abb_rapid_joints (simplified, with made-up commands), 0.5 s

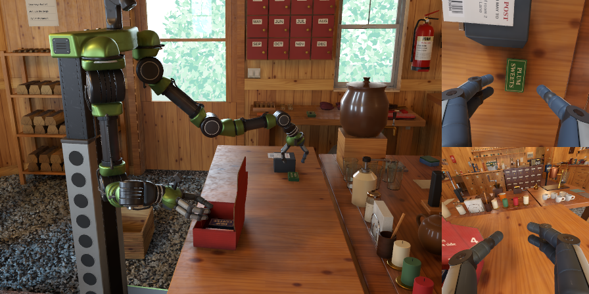R joints 56 -6 120 81 -103 34, 477 -414 1051, 95 2 -32, 2 -100 -1, 40, tips 0 -29 145, 12 28 147, -12 28 146. L joints 20 39 60 2 -58 161, 719 478 920, -3 17 -99, 100 10 -1, 71, tips 0 45 145, 12 -44 147, -12 -44 147. Torso joints 654. Base. Camera 772 -1632 1650, -19 93 -30, 98 19 -1
T_ROB_R: MoveAbsJ [55.6,-6.3,119.8,80.5,-102.7,33.7], v10, fine, tool0;
T_ROB_R: g_MoveTo 39.9;
T_ROB_R: Set_thumb [0.0,-29.2,145.4];
T_ROB_R: Set_index [11.5,27.7,146.7];
T_ROB_R: Set_middle [-11.5,28.0,146.4];
T_ROB_L: MoveAbsJ [20.4,38.9,59.7,2.4,-58.1,161.0], v10, fine, tool0;
T_ROB_L: g_MoveTo 71.4;
T_ROB_L: Set_thumb [0.0,44.6,145.3];
T_ROB_L: Set_index [11.5,-43.8,146.5];
T_ROB_L: Set_middle [-11.5,-43.9,147.0];
Set_torso [654.1];
Set_base [0.0,0.0,0.0];

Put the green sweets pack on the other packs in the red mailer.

T_ROB_R: g_MoveTo 40.1;
T_ROB_R: Set_index [11.5,27.9,146.8];
T_ROB_R: Set_middle [-11.5,27.8,146.5];
T_ROB_L: MoveAbsJ [20.3,39.3,52.9,2.1,-51.1,161.1], v80, fine, tool0;
T_ROB_L: g_MoveTo 71.5;
T_ROB_L: Set_thumb [0.0,44.5,145.2];
T_ROB_L: Set_index [11.5,-44.1,146.5];
T_ROB_L: Set_middle [-11.5,-44.2,147.0];
Set_base [0.0,0.2,0.0];
